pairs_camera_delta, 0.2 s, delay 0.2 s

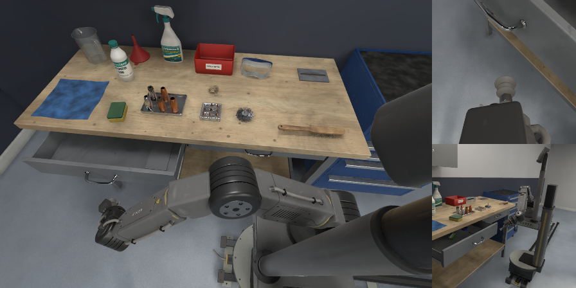R -360 199 682, -50 -18 85, 62 -75 21, 40. Base. Camera 810, 0 -56 -83

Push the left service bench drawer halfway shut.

done
